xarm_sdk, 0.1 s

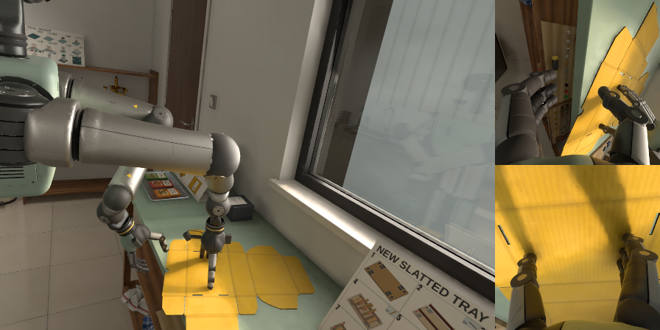R 547 -70 18, 0 0 -100, 35 94 0, 126, tips 0 -77 145, 23 74 147, 0 74 146, -23 74 147. L 395 50 15, 58 -1 -81, 81 0 58, 65, tips 0 43 145, 23 -40 147, 0 -40 147, -23 -41 147. Base. Camera 145 -817 669, 52 80 -31, 85 -50 15
right.set_servo_cartesian([547.4, -69.5, 17.6, 179.9, 0.2, 159.6])
right.set_gripper_position(850)
right.move_thumb(0.0, -76.6, 144.9)
right.move_index(23.0, 74.4, 146.6)
right.move_middle(0.0, 73.9, 146.5)
right.move_ring(-23.0, 73.7, 146.6)
left.set_servo_cartesian([395.2, 49.9, 14.9, 144.2, 0.3, 89.9])
left.set_gripper_position(440)
left.move_thumb(0.0, 42.6, 145.2)
left.move_index(23.0, -40.4, 146.7)
left.move_middle(0.0, -40.4, 146.7)
left.move_ring(-23.0, -40.6, 146.7)
base.move(0.0, 0.0, 0.0)

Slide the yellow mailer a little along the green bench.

right.set_servo_cartesian([544.3, -62.3, 13.5, 179.8, 0.1, 161.9])
right.move_thumb(0.0, -75.8, 145.4)
right.move_index(23.0, 73.6, 146.5)
right.move_middle(0.0, 74.4, 146.8)
right.move_ring(-23.0, 73.6, 146.7)
left.set_servo_cartesian([395.0, 49.8, 14.7, 144.3, 0.3, 89.9])
left.set_gripper_position(447)
left.move_thumb(0.0, 43.0, 145.2)
left.move_index(23.0, -40.4, 147.0)
left.move_middle(0.0, -40.4, 147.0)
left.move_ring(-23.0, -40.4, 147.0)
